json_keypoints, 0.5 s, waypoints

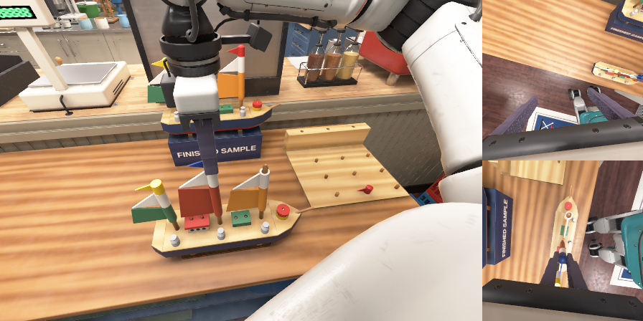R 390 -135 290, -1 -1 -100, -92 40 1, 20. L 433 270 516, 0 0 -100, 0 -100 0, 128. Base. Head -32 44. Camera 139 -44 546, 61 -38 -69, -53 -85 0
{"right": {"points": [390.7, -134.6, 409.9, 408.1, -143.2, 289.8, 371.3, -127.3, 290.0]}, "left": {"points": [433.3, 270.2, 636.4, 433.4, 196.0, 516.5, 433.1, 344.0, 516.3]}, "base": [0.0, 0.0, 0.000], "head": [-0.563, 0.768]}

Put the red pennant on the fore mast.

{"right": {"points": [390.5, -135.2, 419.1, 414.1, -145.9, 298.9, 365.3, -124.9, 299.2]}, "left": {"points": [433.6, 270.0, 636.4, 433.6, 195.8, 516.5, 433.4, 343.8, 516.3]}, "head": [-0.560, 0.766]}
